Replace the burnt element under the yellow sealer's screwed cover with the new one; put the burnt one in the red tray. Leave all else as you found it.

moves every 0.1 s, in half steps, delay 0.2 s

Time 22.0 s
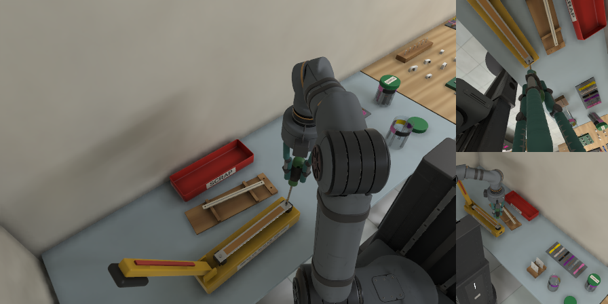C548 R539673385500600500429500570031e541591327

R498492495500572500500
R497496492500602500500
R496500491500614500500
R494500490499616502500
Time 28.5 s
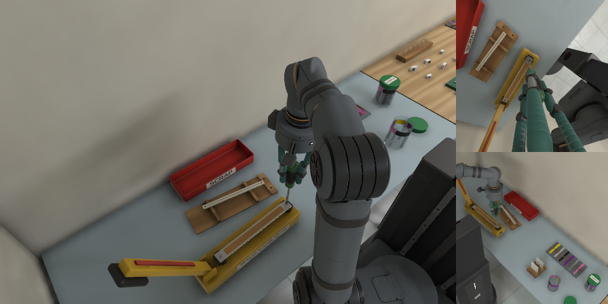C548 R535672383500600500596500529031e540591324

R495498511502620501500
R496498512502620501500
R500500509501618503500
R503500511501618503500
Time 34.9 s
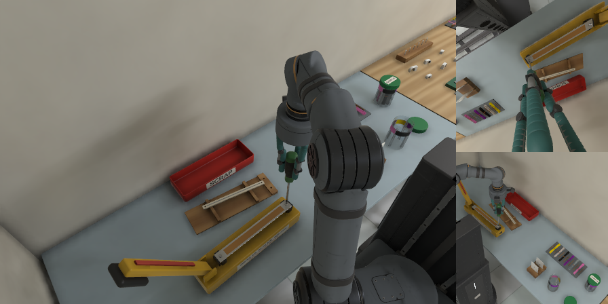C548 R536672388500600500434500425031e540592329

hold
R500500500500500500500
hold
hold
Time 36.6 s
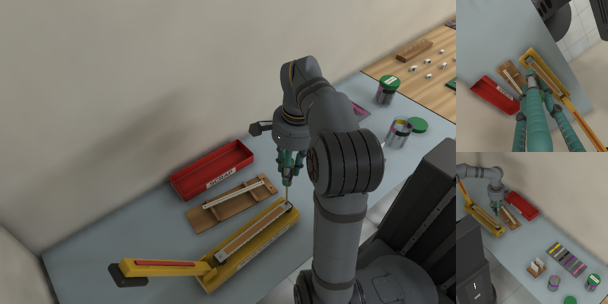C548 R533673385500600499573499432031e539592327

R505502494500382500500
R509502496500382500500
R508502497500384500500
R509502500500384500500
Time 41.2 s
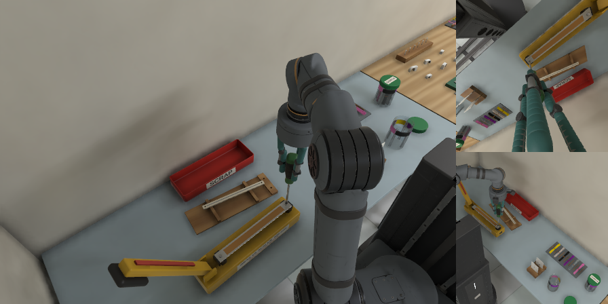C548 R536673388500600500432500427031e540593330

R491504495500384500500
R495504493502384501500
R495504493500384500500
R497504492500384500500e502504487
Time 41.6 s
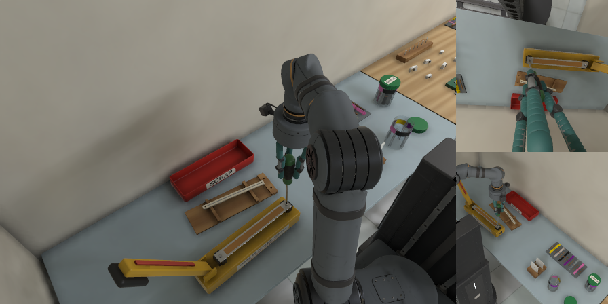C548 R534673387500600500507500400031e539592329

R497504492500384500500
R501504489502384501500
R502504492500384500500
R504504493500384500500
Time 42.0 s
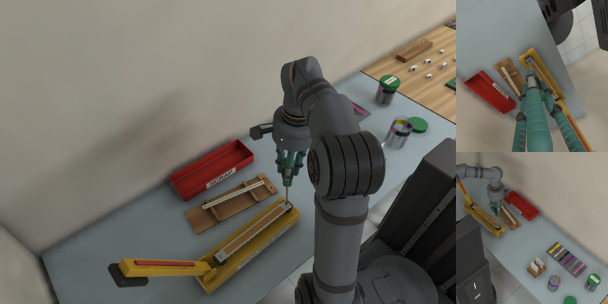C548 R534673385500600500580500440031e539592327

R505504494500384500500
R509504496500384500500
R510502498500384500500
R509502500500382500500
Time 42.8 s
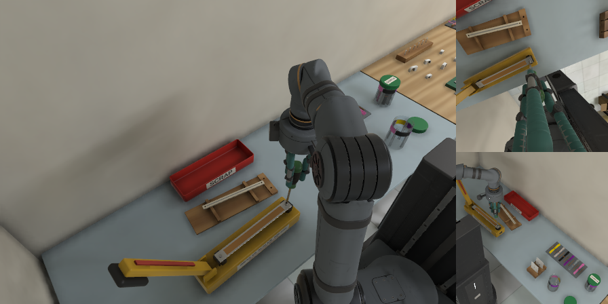C548 R537673383500600500545500589031e540591324

R505502507501384498500
R504502509500386500500
R502502510500392500500
R501496507500430500500
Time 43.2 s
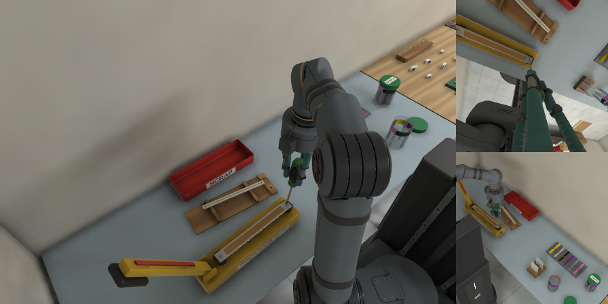C548 R539673384500600500462500593031e541591326

R499492502
R500492500
hold
R502498501
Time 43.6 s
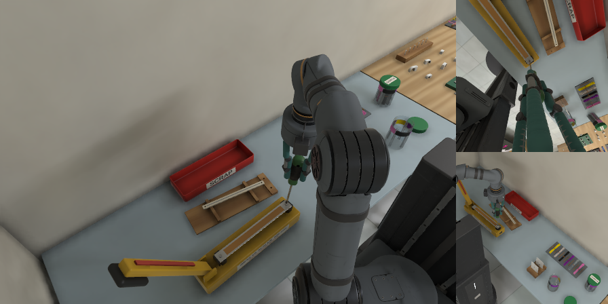C548 R539672385500600500428500570031e541591327

hold
hold
hold
R499498497500516500500
R500496496500538500500
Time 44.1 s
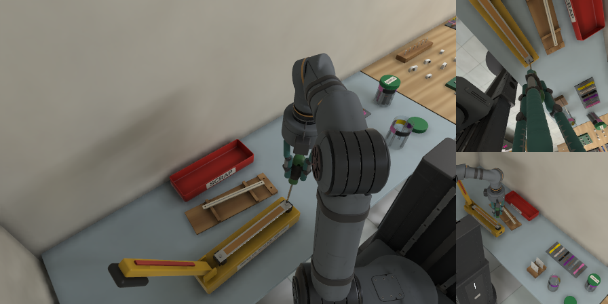C548 R539671385500600500428500570031e541591327

R499496493500572500500
R496498491500602500500
R493500492500614500500
R493500492500616500500
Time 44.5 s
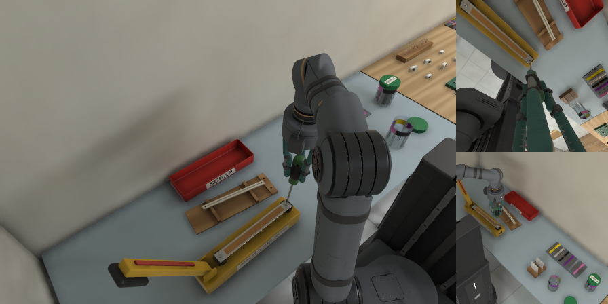C548 R539671385500600500452500588031e541591326

R490500493500618500500
R488500496501618503500
R489500499501620503500
R490500502500620500500
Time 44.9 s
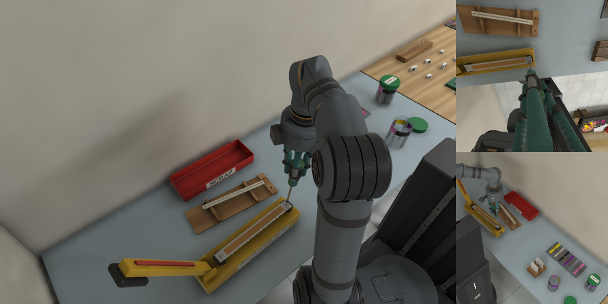C548 R537671383501600500536500593031e540590324

R489500503500620500500
R490500506502618501500
R492500507502618501500
R494500508501620503500
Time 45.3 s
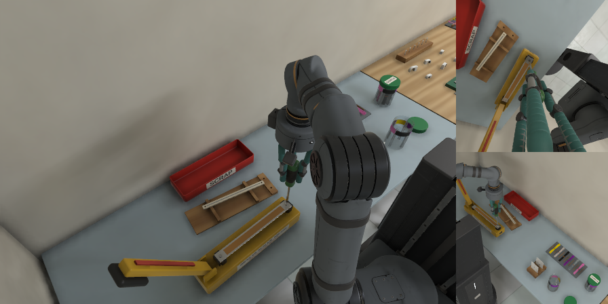C548 R535671383501600500596499530031e540591325

R497500510501618503500
R501498512500620500500
R501498512500620500500
R502500510500620500500
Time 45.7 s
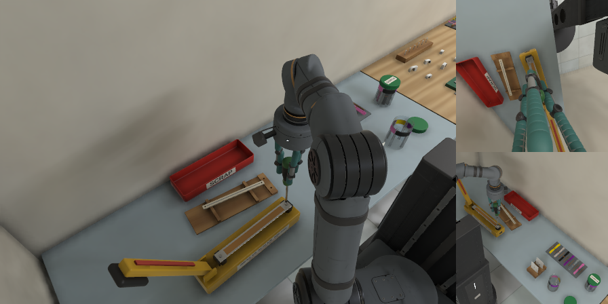C548 R534671385500600500583500445031e539591326

R506500510502618501500e504510506
R510500507502618501500
R509500505500620500500
R509500505500614500500
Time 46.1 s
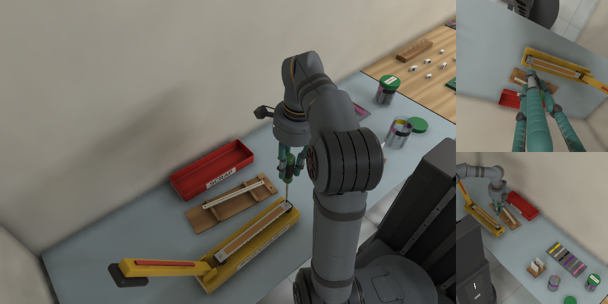C548 R534671387500600500509500400031e539592329

R507500504500586500500
R504498500500556500500
R503498499501528498500
R502500501501510498500
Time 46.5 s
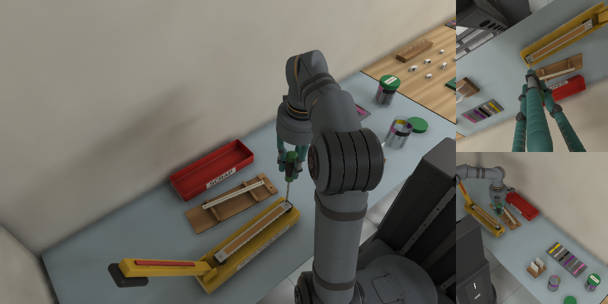C548 R536671388500600500435500424031e540593329

hold
hold
R501508498499496502500
R500514500499486502500
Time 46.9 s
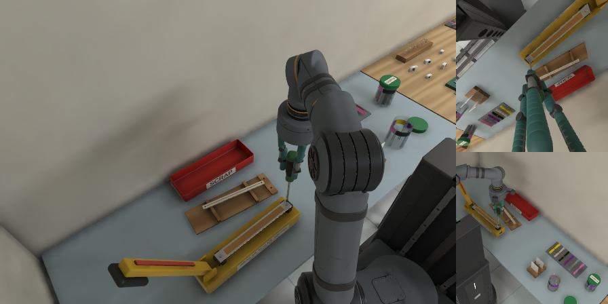C548 R536671388501600501425501434031e540593329

R496510500500448500500
R491504500501408498500
R490502497501388498500
R493502496501384498500
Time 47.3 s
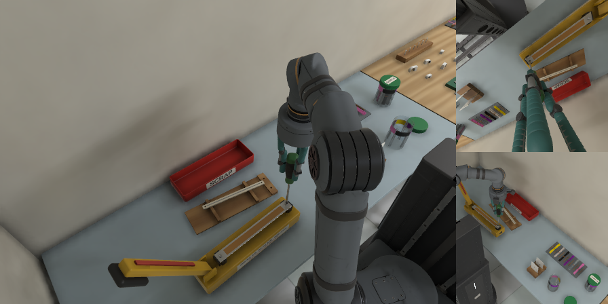C548 R536673388500600500438500421031e540593330

R494502495500384500500
R496502494500384500500
R497502492500384500500
R498502490501384498500
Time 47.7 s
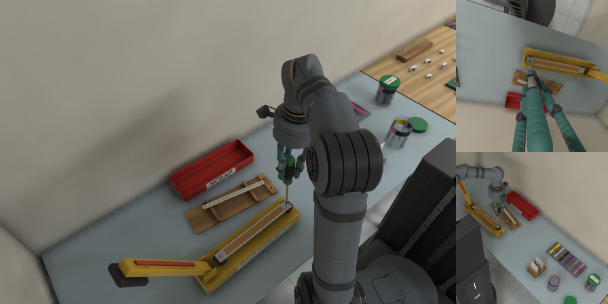C548 R534673387500600500518500402031e539593329

R501502489501384498500
R503502490500384500500
R506502492500386500500
R507502495500384500500
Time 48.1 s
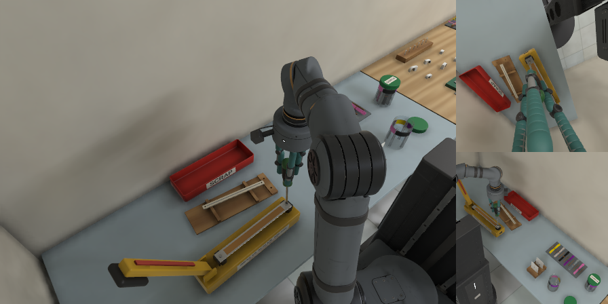C548 R534673384500600500587500450031e539592326

R507502495501384498500
R508502497501384498500
R510502498501384498500
R511502501501386498500
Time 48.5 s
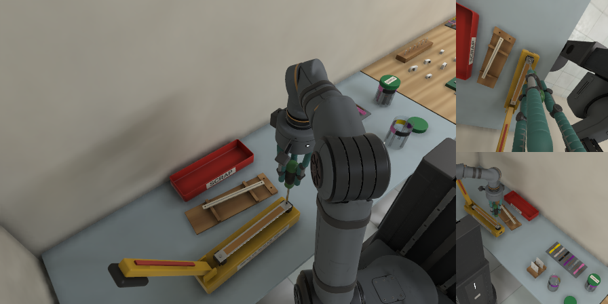C548 R535673383500600500594500534031e540591324

R510502503499384497500
R511502505499384497500
R510502507498384499500
R507502508500386500500
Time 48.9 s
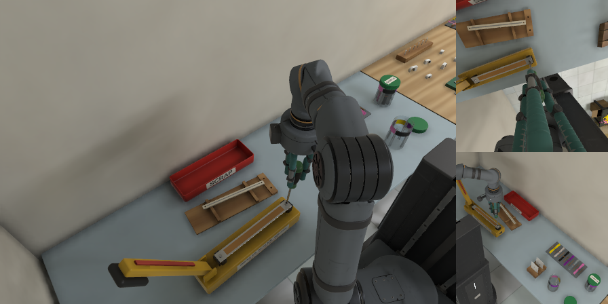C548 R537673383500600500535500594031e540591324

R504502509501386498500
R502502510501392498500
R501502507501434498500e502508505
hold
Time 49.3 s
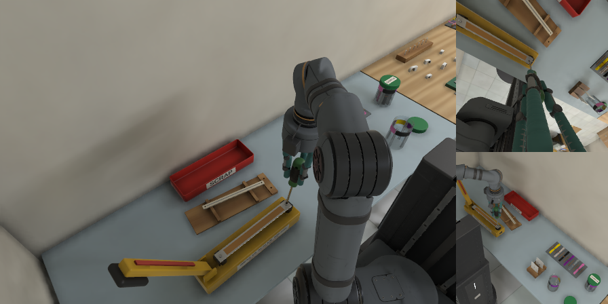C548 R539673384500600500451500587031e541591326

hold
hold
R501494503
R502486501500500500500
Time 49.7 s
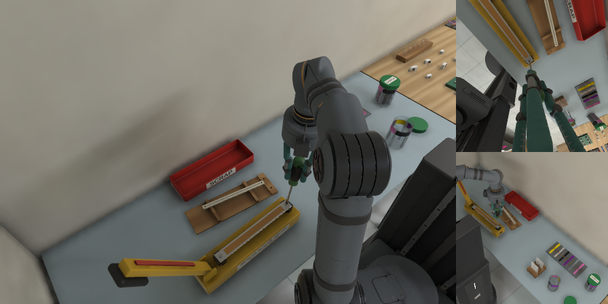C548 R539673385500600501428500569031e541591326

R500480500
R496480498500506500500
R490486493500530500500
R479494485500558500500
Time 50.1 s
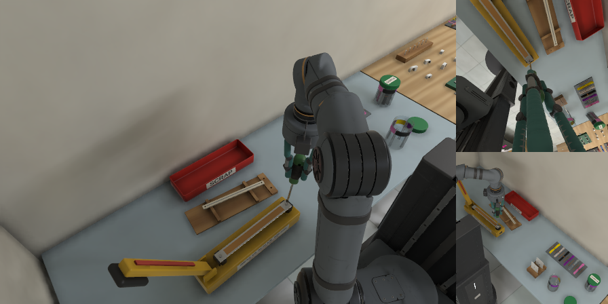C548 R539671385500600500428500569031e541591326

R468496475500588500500
R463496472500608500500
R459496470499616502500
R459496470499618502500
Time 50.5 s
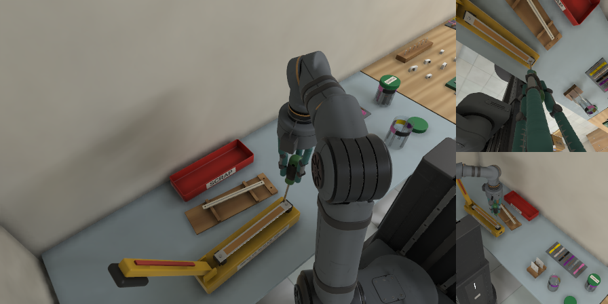C548 R535668382501600501462500592031e540591323

R459496470499618502500
R457498469499618502500
R459498470501618503500
R459498470501620503500
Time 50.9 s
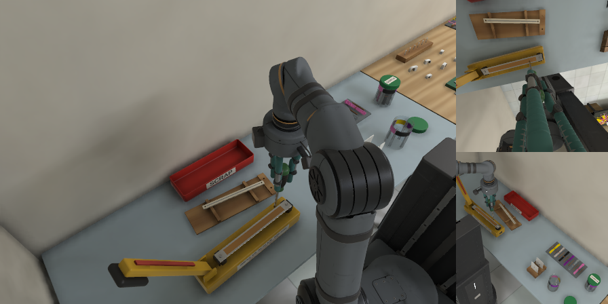C548 R526667376501600500547500588031e538590318

R459498470499620502500
R459498470500618500500
R459500470500618500500
R459500470501618503500
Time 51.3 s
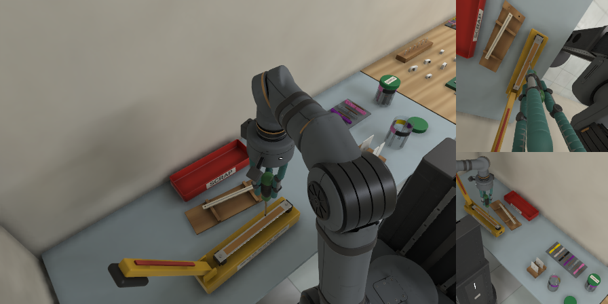C548 R517667369500600500598500519031e537590314

R459500470501618503500
R461502471500618500500
R459504470500618500500
R459504470499618502500
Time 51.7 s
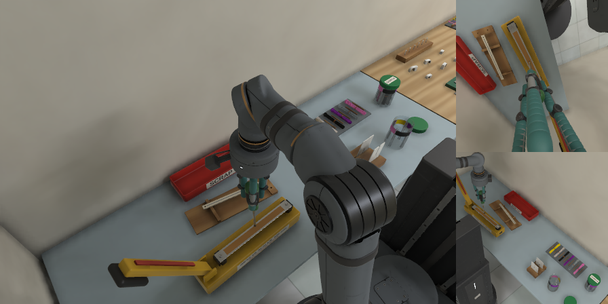C548 R508667362500600500577500436031e536590310

R459502470499618502500
R461502471500618500500
R459504470500620500500
R459504470501616503500
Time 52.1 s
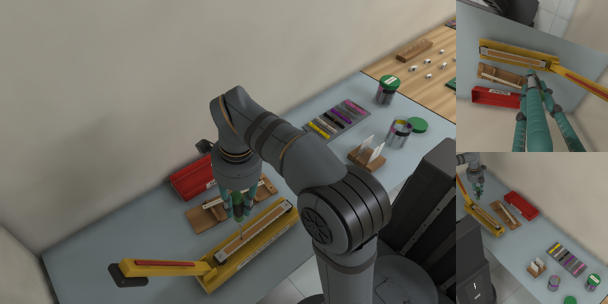C548 R500668356500600500499500400031e534591308

R466504474501600503500
R474502480500576500500
R487502491500542500500
R495502497499516502500
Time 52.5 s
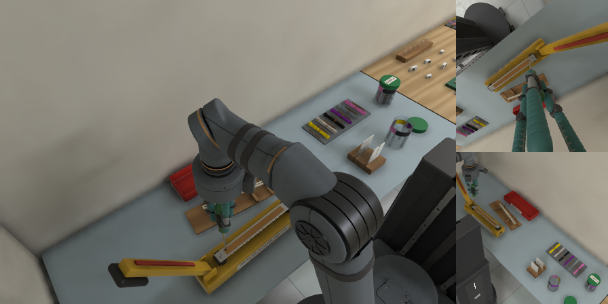C548 R492669350500600500431500428031e531592306

hold
R502498501
R502498501501500498500
hold
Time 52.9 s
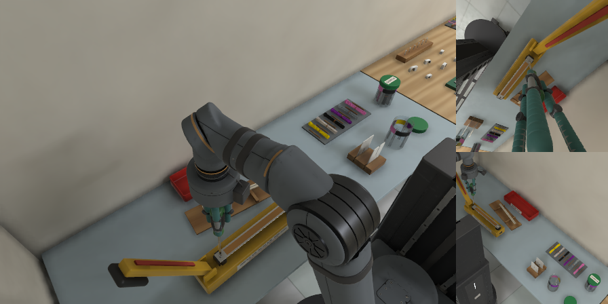C548 R489669348499600500414500449031e531592305

R500500500
hold
R499502502
R499512502e496508503
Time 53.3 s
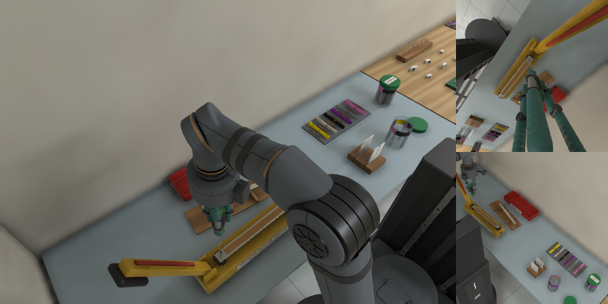C548 R490669348500600501414501449031e530592305

R500520504e495512504
R501518503
R499514502
R499510502500490500500
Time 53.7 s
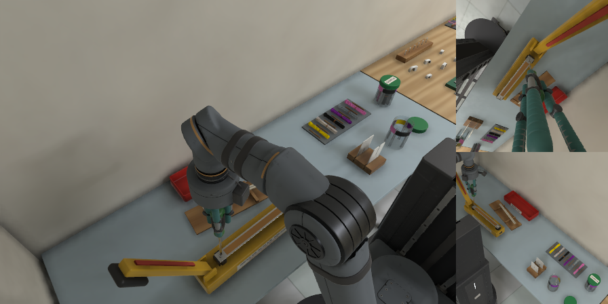C548 R489672349500600500414500449031e530594306

R497510501500472500500
R493512501500434500500
R489512499501400498500
R489510499501384498500
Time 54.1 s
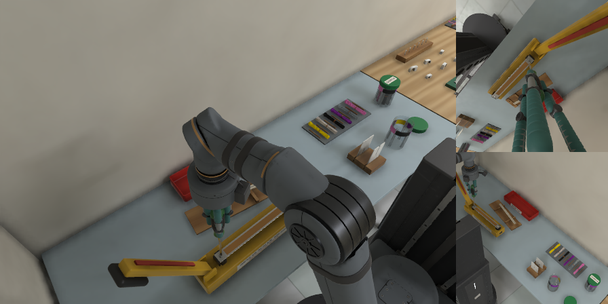C548 R489673349500600500423500436031e530594306

R490508497501380498500
R494508495501380498500
R495508493503378499500
R496508491502378501500
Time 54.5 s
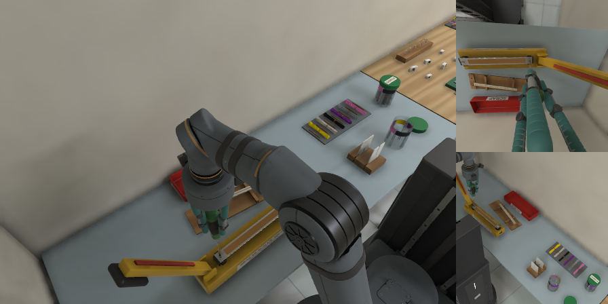C548 R486673348500600499497499400031e528594307

R497506492500388500500
R498506495501428498500
hold
hold
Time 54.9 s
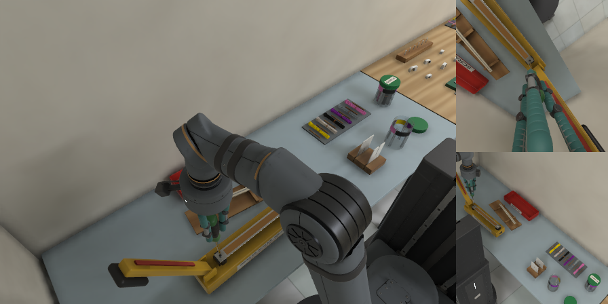C548 R486673346500600500571500430031e528593306

hold
R501506498500450500500
R502506492500402500500
R505506491500386500500
